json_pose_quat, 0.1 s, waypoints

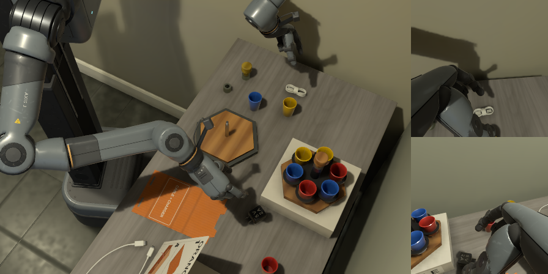R 522 -409 201, 48 31 -82, 49 -87 -4, 40, tips 17 7 124, 27 85 126, 6 44 75, -13 40 66. L 678 31 197, 44 -40 -80, -20 -92 35, 35, tips 17 -11 124, 27 -81 125, 6 -44 75, -13 -40 66. Camera 517 -943 1307, -6 51 -86, 100 9 -2
{"right": {"position": [0.522, -0.409, 0.201], "rotation": [0.093, -0.925, -0.235, -0.285], "gripper": 0.040, "thumb": [0.017, 0.007, 0.124], "index": [0.027, 0.085, 0.126], "middle": [0.006, 0.044, 0.075], "ring": [-0.013, 0.040, 0.066]}, "left": {"position": [0.678, 0.031, 0.197], "rotation": [0.198, 0.948, -0.052, 0.243], "gripper": 0.035, "thumb": [0.017, -0.011, 0.124], "index": [0.027, -0.081, 0.125], "middle": [0.006, -0.044, 0.075], "ring": [-0.013, -0.040, 0.066]}}

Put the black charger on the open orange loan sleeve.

{"right": {"position": [0.558, -0.434, 0.201], "rotation": [0.115, -0.921, -0.235, -0.288], "gripper": 0.041, "ring": [-0.013, 0.040, 0.067]}, "left": {"position": [0.680, 0.037, 0.199], "rotation": [0.078, 0.960, -0.074, 0.258], "index": [0.027, -0.081, 0.124]}}
